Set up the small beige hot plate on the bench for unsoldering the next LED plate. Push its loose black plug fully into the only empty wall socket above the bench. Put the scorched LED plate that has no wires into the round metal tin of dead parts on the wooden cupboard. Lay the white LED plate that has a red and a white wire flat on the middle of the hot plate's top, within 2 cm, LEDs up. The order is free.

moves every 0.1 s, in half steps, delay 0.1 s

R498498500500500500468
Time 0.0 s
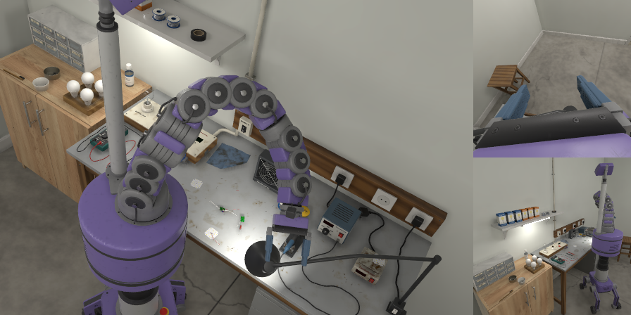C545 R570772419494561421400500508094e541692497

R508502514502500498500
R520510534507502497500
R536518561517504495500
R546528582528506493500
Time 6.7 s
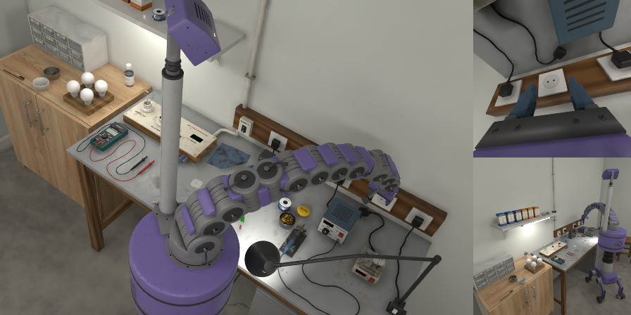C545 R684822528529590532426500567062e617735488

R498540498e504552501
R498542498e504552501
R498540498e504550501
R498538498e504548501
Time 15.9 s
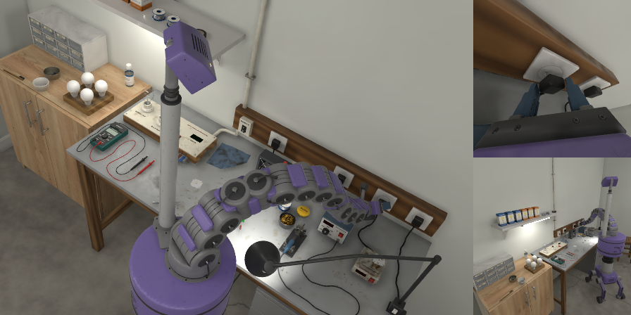C545 R694837532578539549560430461052e611764485

hold
hold
hold
R497496495
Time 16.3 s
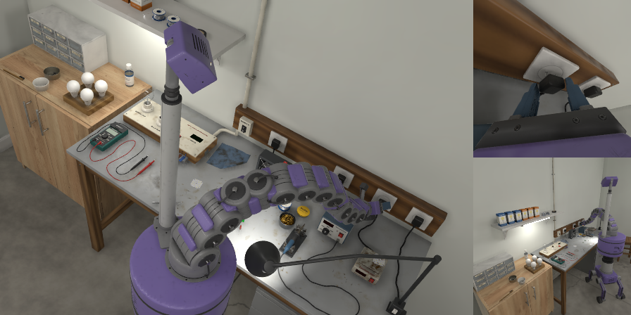C545 R694837532578539549560430461052e611764485

R496496491
R496500489
R499504486
hold
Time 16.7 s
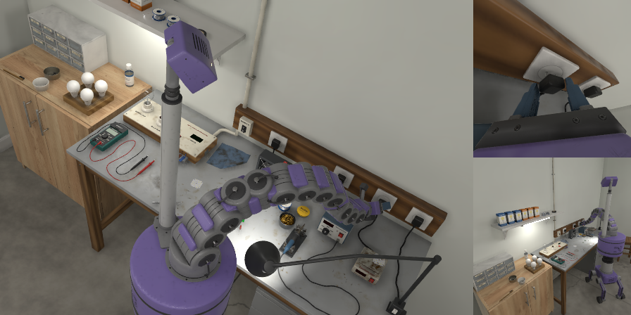C545 R694837532578539549560430461052e611764485

hold
hold
hold
hold
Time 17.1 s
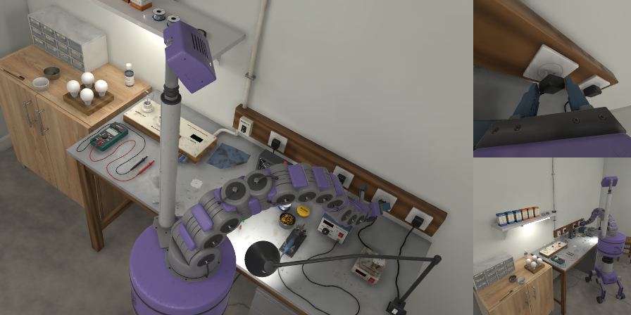C545 R693837531578538550559429461052e612765483

R506504499497502504500
R508502503498502502500
R498496498500500500500
R498496498
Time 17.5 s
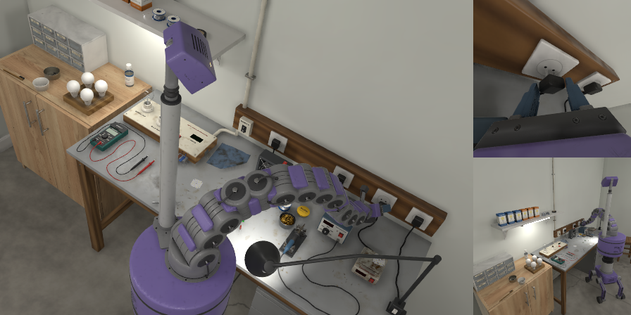C545 R694838530578540548560430461052e612765484

hold
hold
hold
hold
R494492499500502500500
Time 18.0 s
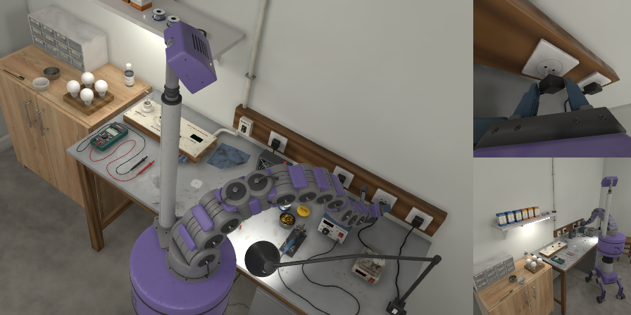C545 R694838530578540548560430461052e612765484

R490488500
hold
R496496499502500500500
hold
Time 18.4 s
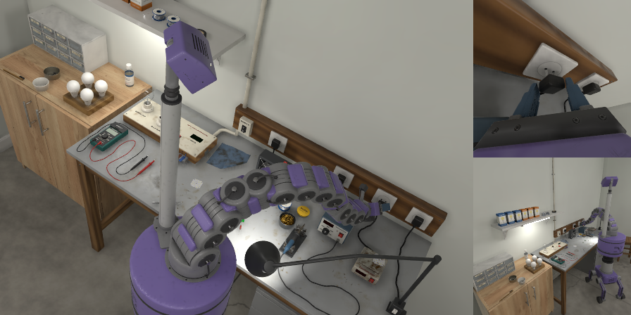C545 R693837530578540548560430461052e611764484

R498496498
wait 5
R496496497
hold
hold
hold
hold
R500496502500498500500
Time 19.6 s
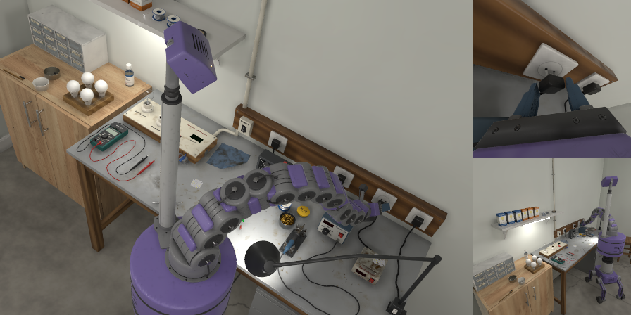C545 R693837530578540548560430461052e611764484

R503496507
R505494507
R504496509
R504496509
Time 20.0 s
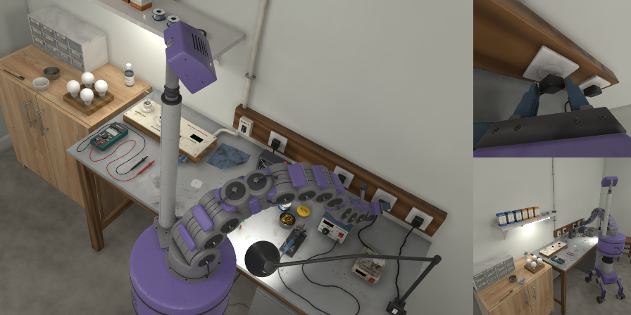C545 R694837532578540548560430461052e611764485

R504496509
R506496509
hold
hold
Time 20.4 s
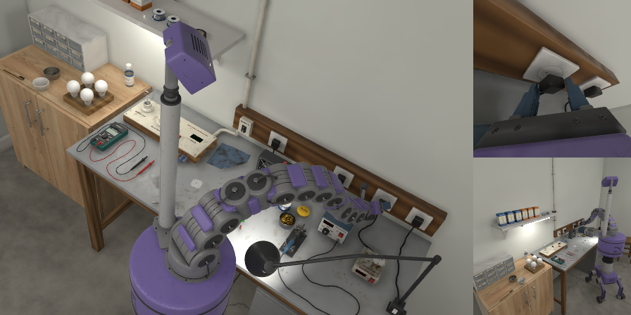C545 R694837532578540548560430461052e611764486

hold
R506496511
R509496516
R513496521
R514496525
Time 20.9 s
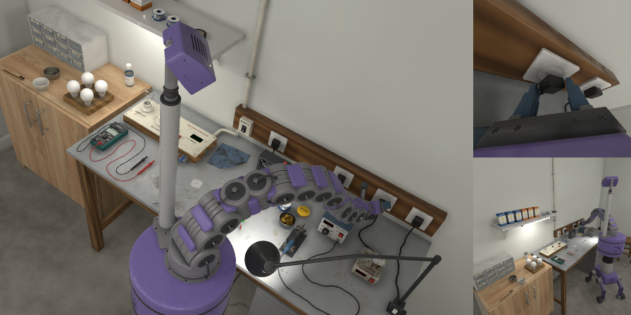C545 R694837533578540548560430461052e611765487

R517496528
R521496532
R519498528
R519498528503498496500
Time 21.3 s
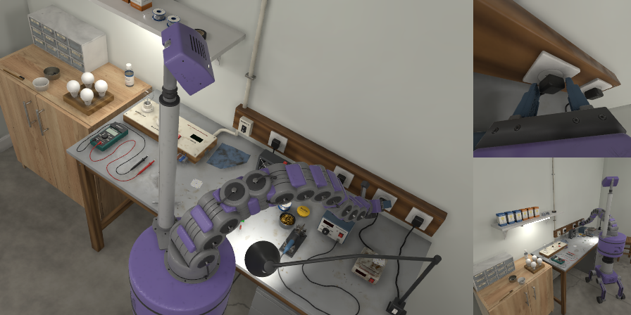C545 R695837534578541548560430461052e611765489

R519498530
R521498530
R501502504500500500500
hold
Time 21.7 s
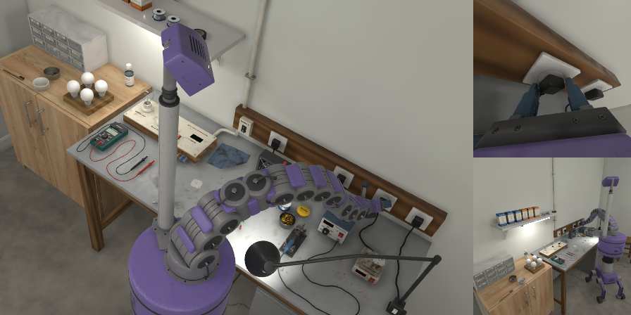C545 R695837534578540548560430461052e611766489

hold
hold
hold
R501500508
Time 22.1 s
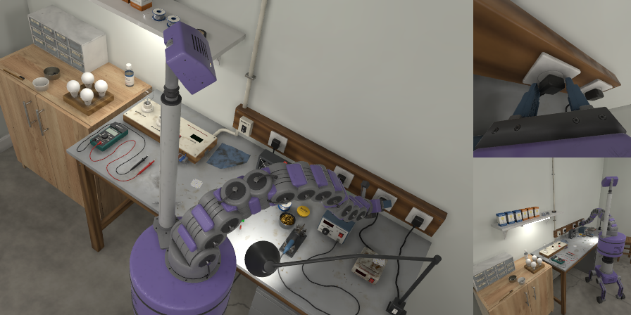C545 R695837534578540548560430460052e611765488

R503498509
R504498511
R506496513
hold
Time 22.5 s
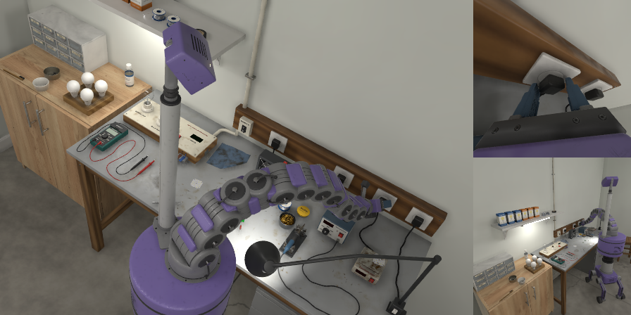C545 R695837534578540548560430460052e611765488

hold
R508496514
R509494518
R511492520
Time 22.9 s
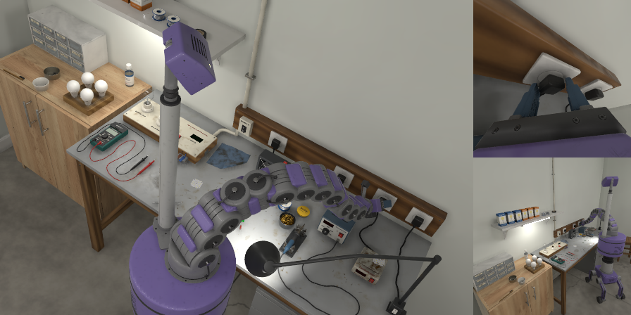C545 R695837534578541547560431461052e611765488

R512492523
R514490525
R515490527
hold
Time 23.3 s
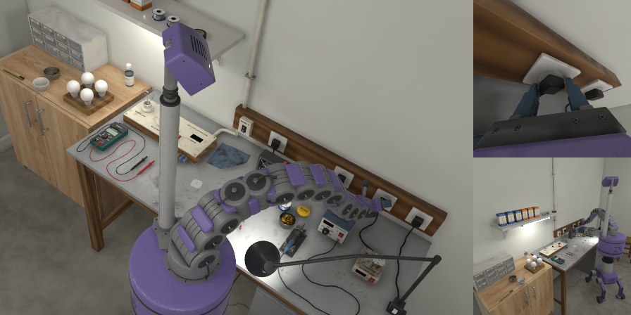C545 R695837535578542547561431461052e611765489

R517490529
R517490529
R517488529
hold
R499500504500500500500
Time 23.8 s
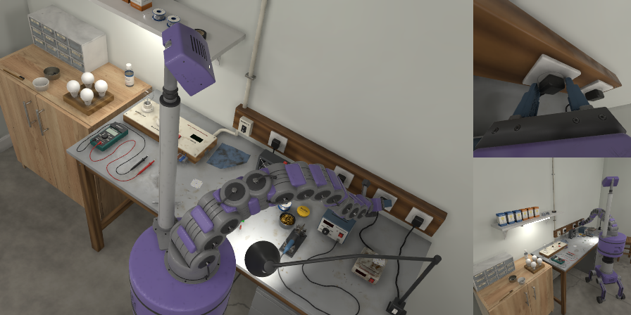C545 R695837535578542547561431461052e611765490

hold
hold
hold
hold
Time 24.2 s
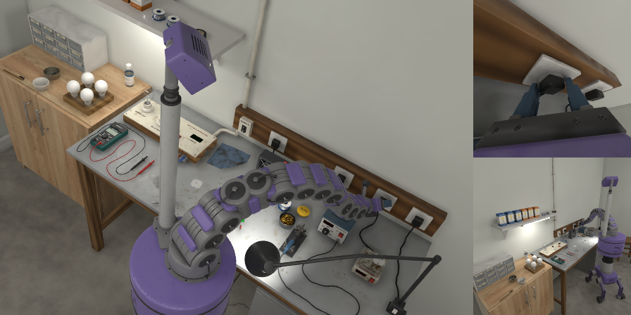C545 R695837535578542546560431461052e611765489

hold
R499500504
hold
R498500502
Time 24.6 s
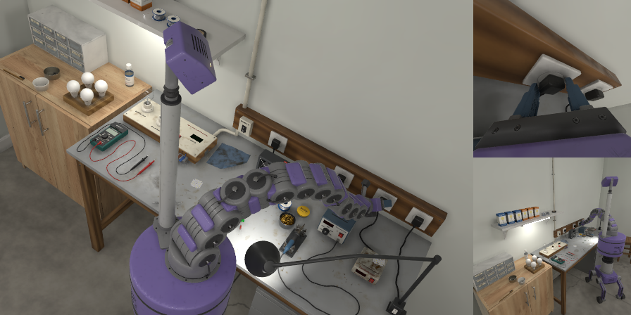C545 R695837535578541546560431461052e611765489

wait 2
R496500499
hold
R494500497
hold
